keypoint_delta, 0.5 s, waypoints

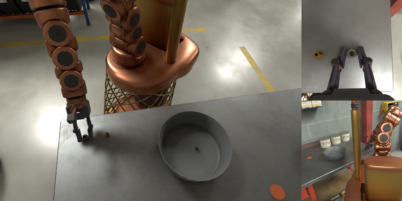R -215 668 299, 10 83 -54, -98 0 -19, 28. Camera 687, 4 82 57, 100 -4 0

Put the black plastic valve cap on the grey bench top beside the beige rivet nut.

R540449495515499507508499497
